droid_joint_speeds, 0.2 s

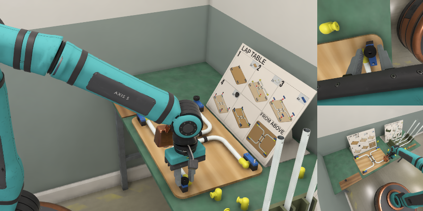R joints 22 0 122 0 57 -110, 558 -201 759, 1 0 -100, -100 4 -1, 33. Camera 138 -903 1546, 36 76 -54, 90 -44 -1

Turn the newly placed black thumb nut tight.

[0.01, 0.01, -0.02, 0.01, 0.04, -0.83, 0.70]
